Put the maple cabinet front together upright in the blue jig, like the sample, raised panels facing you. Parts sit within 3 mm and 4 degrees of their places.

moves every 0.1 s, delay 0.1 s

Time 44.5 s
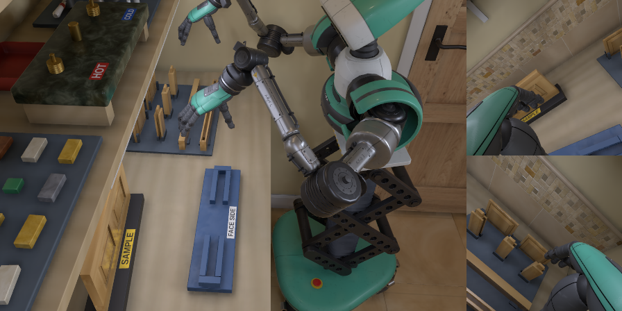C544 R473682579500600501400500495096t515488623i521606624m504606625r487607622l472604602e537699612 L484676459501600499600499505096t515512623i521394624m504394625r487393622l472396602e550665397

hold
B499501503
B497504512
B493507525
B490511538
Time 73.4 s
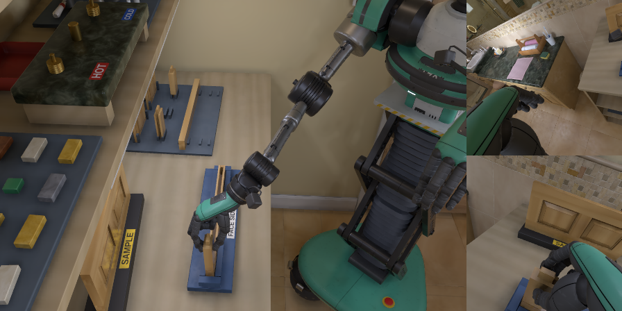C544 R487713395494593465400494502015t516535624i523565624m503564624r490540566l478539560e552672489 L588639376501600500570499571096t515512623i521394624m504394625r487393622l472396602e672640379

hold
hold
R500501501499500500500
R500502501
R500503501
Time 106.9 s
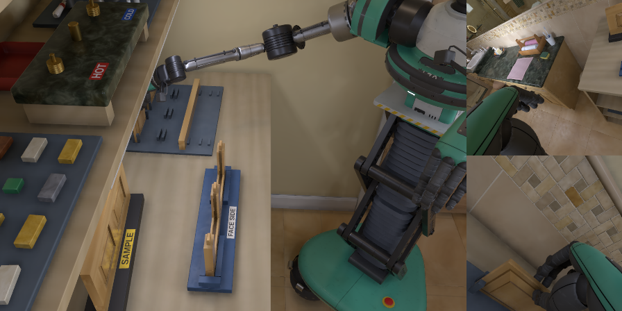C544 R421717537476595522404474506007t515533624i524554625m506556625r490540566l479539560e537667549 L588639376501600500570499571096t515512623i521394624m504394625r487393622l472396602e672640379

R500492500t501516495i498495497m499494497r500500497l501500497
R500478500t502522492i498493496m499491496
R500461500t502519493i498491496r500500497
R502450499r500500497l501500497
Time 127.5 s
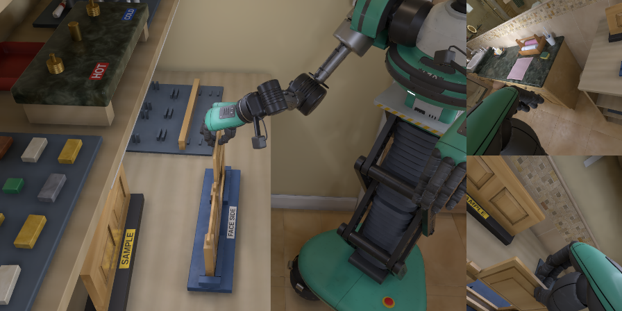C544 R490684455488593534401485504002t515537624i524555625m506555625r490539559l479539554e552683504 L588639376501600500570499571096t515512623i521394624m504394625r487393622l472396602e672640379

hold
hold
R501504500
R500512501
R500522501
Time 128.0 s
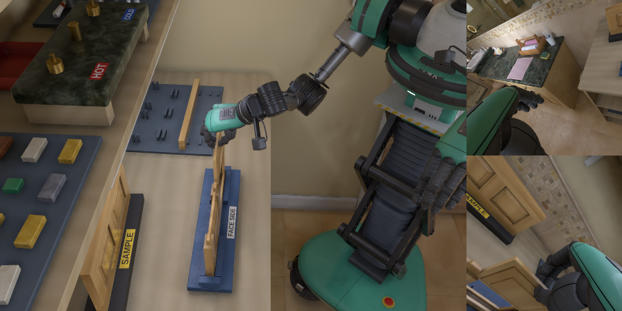C544 R490686455488593534401485504002t515537624i524555625m506555625r490539559l479539554e553683504 L588639376501600500570499571096t515512623i521394624m504394625r487393622l472396602e672640379

R499528501
R500531500
R500530500
R500527500
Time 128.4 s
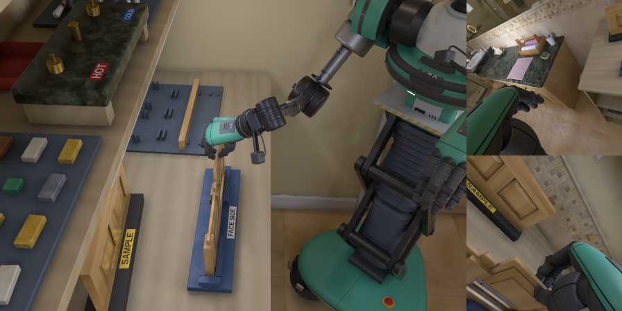C544 R490697455488593534401486504002t515537624i524555625m506555625r490539559l479539554e556687507 L588639376501600500570499571096t515512623i521394624m504394625r487393622l472396602e672640379

R500522500
R500517500
R500511501
R500507501
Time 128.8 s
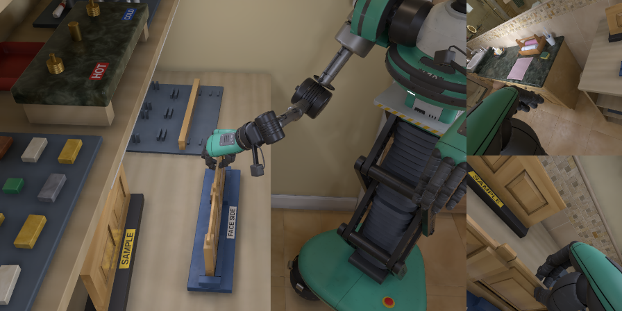C544 R490706455488593534401486504002t515537624i524555625m506555625r490539559l479539554e558690508 L588639376501600500570499571096t515512623i521394624m504394625r487393622l472396602e672640379

R500505500
hold
R500501500
hold
hold
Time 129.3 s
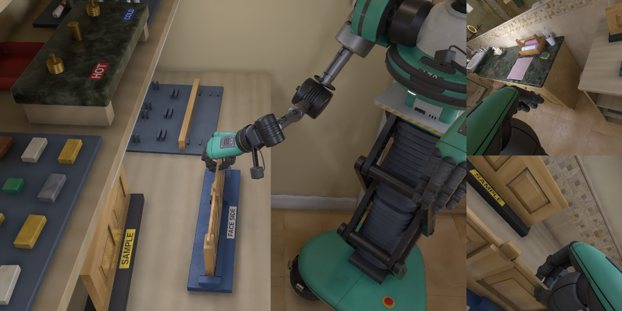C544 R490707455488593533401485504002t515538624i524555625m506555625r490539559l479539554e559690509 L588638376501600500570499571096t515512623i521394624m504394625r487393622l472396602e672640379

R500500500t500510497i499496499m500496499l500499500
Rt500499500i500499500m500499500l500500501
Ri500501500m500501500l500501500
Rt500499500i500502500m500502500l500501500
Rt500499500i500503500
R500497502t500498500i500503500m500503500
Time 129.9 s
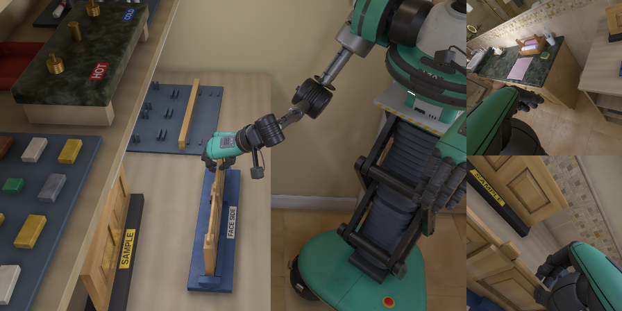C544 R490707455488593533401486504006t514535624i524556626m506556625r490538559l478539554e559690509 L588639376501600500570499571096t515512623i521394624m504394625r487393622l472396602e672640379

R500487507499500500500t500491500i500509500m500508500r500500502l501500502
R501476515499500499500t501487500i500514500m500514500r500501505l500500503
R504473531498500499500t501487500i500514500m500514500l500500503
R505476545496500498500l500500503
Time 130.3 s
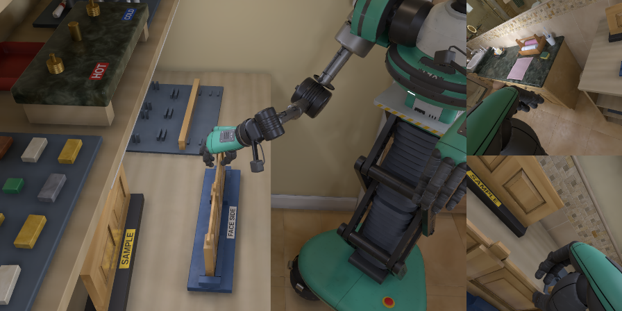C544 R490704457488594533401486504017t514531624i524562625m506562625r490538560l479539555e558690510 L588639376501600500570499571096t515512623i521394624m504394625r487393622l472396602e672640379

R502484555495500498500r500500502
R498490558495500498500r500500502
R493498559496500498500l501500501
R489504557496500498500r500501501l501500501
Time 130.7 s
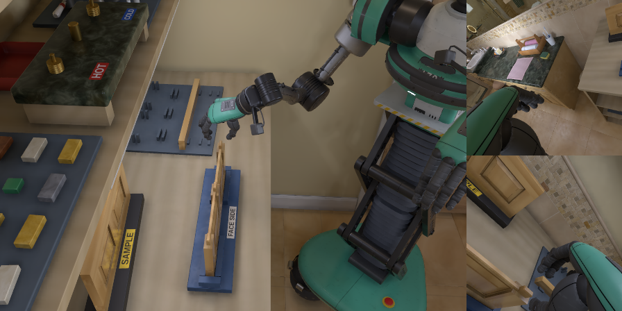C544 R491695478490596526401488505039t515520624i524574626m506574625r490539565l478539558e559694525 L588638376501600500570499571096t515512623i521394624m504394625r487393622l472396602e672640379

R485510556496500498500r500501501
R483513555495500498500e514503537
R482515554495500498500
R481517553495500499500
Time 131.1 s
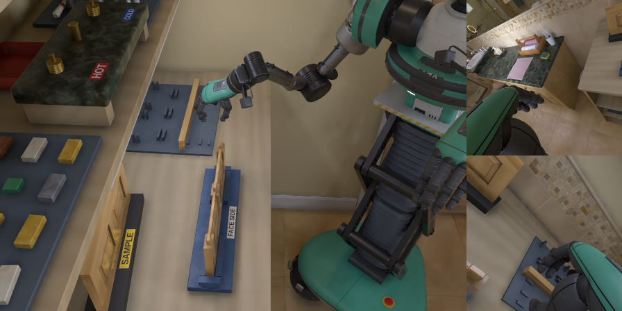C544 R485698500493598520400492505039t515520624i524574626m506574625r490540566l479539559e564696540 L588639376501600500570499571096t515512623i521394624m504394625r487393622l472396602e672640379

R481519552496500499500
R480519552496500499500
R480519551495500498500
R480519552495500498500
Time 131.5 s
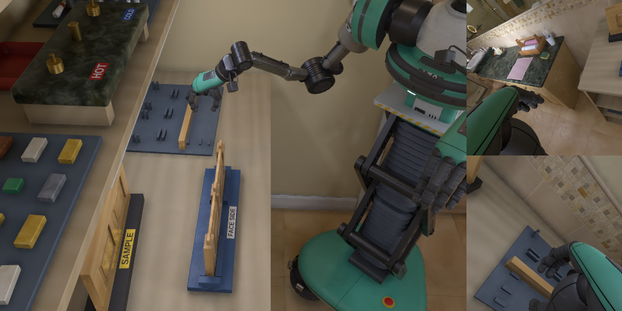C544 R477705521495599514400494505039t515520624i524574626m506574625r490540566l479539559e570697550 L588639376501600500570499571096t515512623i521394624m504394625r487393622l472396602e672640379

R480519551495500499500
R480519550496501499500
R482517546496501499500
R484515541497500499500
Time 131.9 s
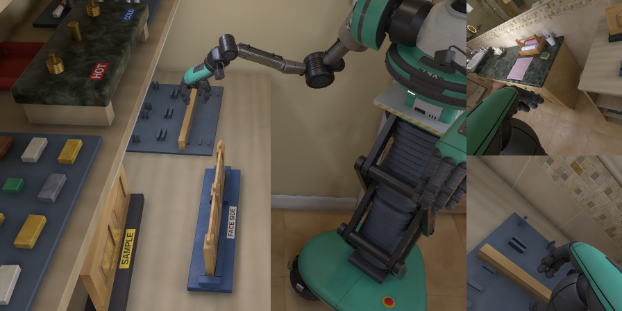C544 R470712539497600508400497506039t515520624i524574626m506574625r490540566l479539559e571695556 L588639376501600500570499571096t515512623i521394624m504394625r487393622l472396602e672640379

R487512533497500500500
R490510525498500500500
R495505514
hold
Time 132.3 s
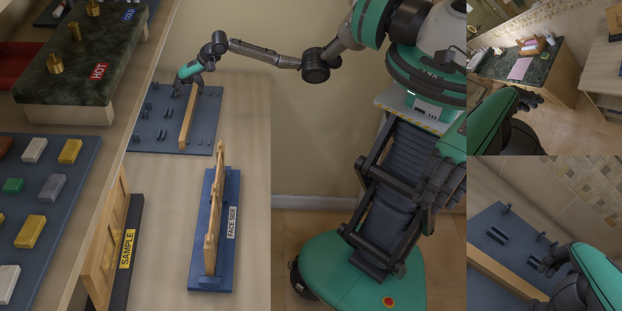C544 R463719556499600503400499506039t515520624i524574626m506574625r490540566l479539559e569693559 L588639376501600500570499571096t515512623i521394624m504394625r487393622l472396602e672640379

hold
hold
R500500500
hold
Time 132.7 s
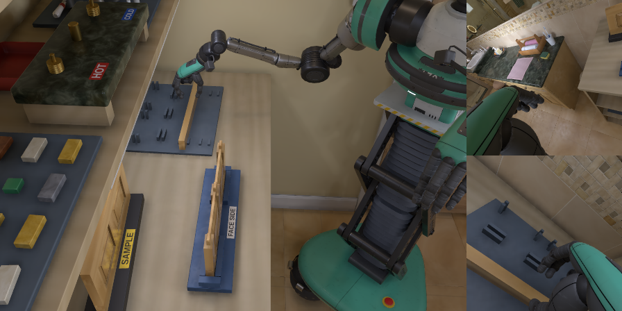C544 R463719557499600503400499506039t515520624i524574626m506574625r490540566l479539559e569692559 L588639376501600500570499571096t515512623i521394624m504394625r487393622l472396602e672640379

R499506500t500505500i500494500m500495500
R499516500500501501500
R499525500i500494500m500495500
R498529500500501501500t500504500i500494500m500495500
